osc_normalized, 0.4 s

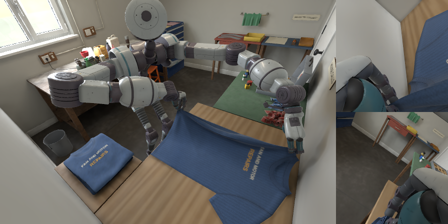R 447 -22 153, -2 8 -100, -30 95 8, 0, tips 22 51 151, 31 71 154, 6 70 153. L 1041 155 156, 30 13 -94, -57 82 -7, 0, tips 23 -52 151, 30 -72 154, 6 -68 152. Base. Camera 1077 -549 797, -64 44 -63, 61 78 -8

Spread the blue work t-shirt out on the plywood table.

[-0.034, 0.066, 0.212, 0.044, 0.015, 0.014, 1.00, 0.000, 0.000, 0.000, 0.000, 0.000, 0.000, 0.000, 0.000, 0.000, -0.031, 0.099, 0.217, 0.016, -0.033, 0.013, 1.00, 0.000, 0.000, 0.000, 0.000, 0.000, 0.000, 0.000, 0.000, 0.000, 0.000, 0.000, 0.000]
